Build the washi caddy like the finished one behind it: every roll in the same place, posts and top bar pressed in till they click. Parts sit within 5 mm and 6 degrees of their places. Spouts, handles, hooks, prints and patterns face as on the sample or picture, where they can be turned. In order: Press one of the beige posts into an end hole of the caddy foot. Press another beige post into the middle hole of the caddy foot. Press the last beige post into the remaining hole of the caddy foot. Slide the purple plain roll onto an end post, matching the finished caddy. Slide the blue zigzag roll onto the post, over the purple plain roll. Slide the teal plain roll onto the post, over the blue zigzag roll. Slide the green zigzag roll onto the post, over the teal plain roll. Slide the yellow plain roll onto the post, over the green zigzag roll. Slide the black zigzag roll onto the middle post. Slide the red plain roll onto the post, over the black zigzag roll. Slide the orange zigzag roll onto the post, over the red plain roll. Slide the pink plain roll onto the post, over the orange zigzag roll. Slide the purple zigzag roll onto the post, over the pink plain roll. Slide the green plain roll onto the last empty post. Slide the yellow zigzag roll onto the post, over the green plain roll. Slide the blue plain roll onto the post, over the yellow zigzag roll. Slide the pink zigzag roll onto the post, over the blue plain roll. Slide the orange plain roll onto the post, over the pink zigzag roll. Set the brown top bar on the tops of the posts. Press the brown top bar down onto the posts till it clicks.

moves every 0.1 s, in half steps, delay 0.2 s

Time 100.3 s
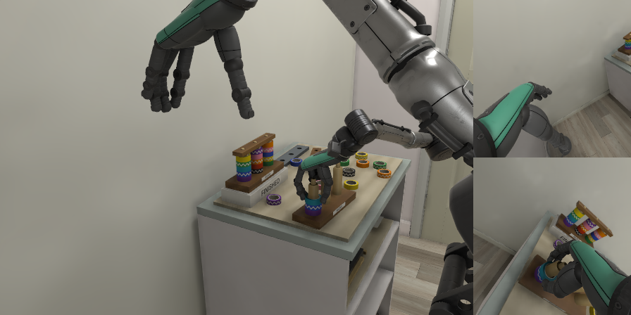C522 R542612475500600500420500560036t515520624i524571625m506571625r490543556l478542551e633587502 L487525373500600501583501444096t515512623i521394624m504394625r487393622l472396602e549532309

R500492500t500498500i500503500m500503500
R500476502t500492500i500509500m500508500r500499504l500499503
R503460507t500487500i500514500m500513500
R520448524498504500500i500513500m500512500r500498507l501498506
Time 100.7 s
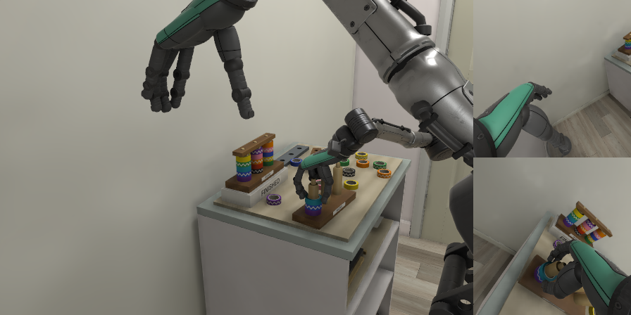C522 R542611475500600500420500560042t515517624i524574625m506575625r490543556l478542551e632587502 L487525373500600501583501444096t515512623i521394624m504394625r487393622l472396602e549532309

R542444547498508500500l500499503
R558468567500512500500r500501503l500500503
R568498577500514498500r500500502l500500502
R571516581500516498500r500500502e590484538
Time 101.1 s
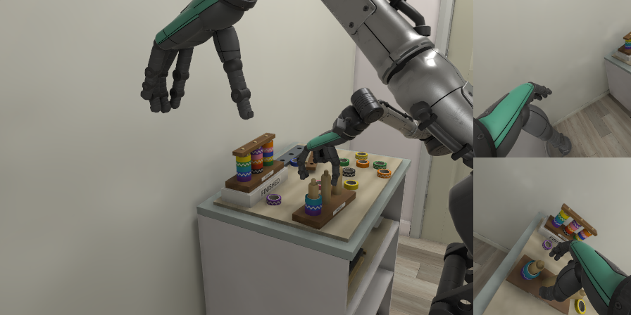C522 R548600481499600499422500563067t515505624i524588625m506588625r490541563l478540556e634585506 L487526372500600501583501444096t515512623i521394624m504394625r487393622l472396602e549532309

R571518581500518500500e595476535
R571518581500520500500l501500501e594472529
R572520580500522498500r500499501e593466523
R571520581500522498500e590458520
